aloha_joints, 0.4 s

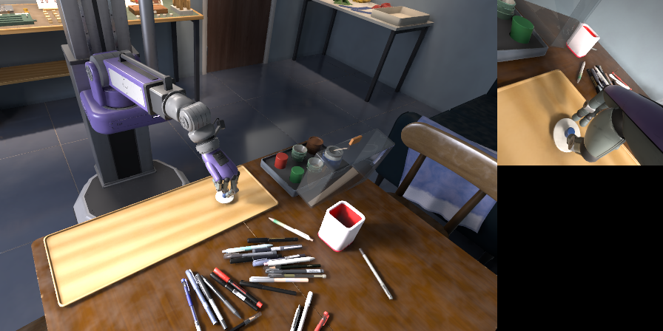R joints -9 97 55 6 -61 -10, 676 128 45, 0 0 -100, 95 30 0, 21, tips 15 30 122, 24 66 123, 6 66 123, -9 32 79, -18 32 70. Torso joints 429. Base. Camera 1216 -217 682, -61 47 -64, 54 84 10
[-0.151, 1.698, 0.055, 0.104, -1.062, -0.171, 0.22, 0.015, 0.030, 0.122, 0.024, 0.066, 0.123, 0.006, 0.066, 0.123, -0.009, 0.032, 0.079, -0.018, 0.032, 0.070, 0.429, 0.000, 0.000, 0.000]

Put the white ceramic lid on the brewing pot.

[-0.151, 1.672, 0.053, 0.105, -1.037, -0.174, 0.10, 0.015, 0.036, 0.121, 0.024, 0.059, 0.121, 0.006, 0.061, 0.123, -0.009, 0.031, 0.078, -0.018, 0.032, 0.071, 0.429, 0.000, 0.000, 0.000]
